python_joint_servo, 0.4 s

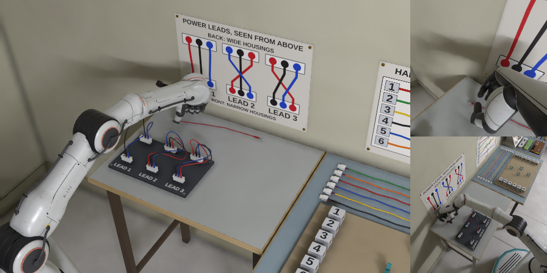R joints -13 55 54 28 57 -53, 796 340 807, -22 31 -92, 81 58 0, 4, tips 24 48 154, 25 86 156, 9 62 105, -14 57 93, -31 56 84. Torso joints 380. Base. Camera -66 -1007 2030, 45 62 -64, 78 -62 -6
arm.servo_j([-0.234, 0.961, 0.945, 0.486, 0.989, -0.919])
arm.gripper.move(0.004)
arm.move_thumb(0.024, 0.048, 0.154)
arm.move_index(0.025, 0.086, 0.156)
arm.move_middle(0.009, 0.062, 0.105)
arm.move_ring(-0.014, 0.057, 0.093)
arm.move_little(-0.031, 0.056, 0.084)
torso.move(0.380)
base.move(0.000, 0.000, 0.000)

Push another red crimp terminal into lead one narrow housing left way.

arm.servo_j([-0.235, 0.986, 0.972, 0.543, 0.946, -0.956])
arm.move_little(-0.031, 0.056, 0.083)
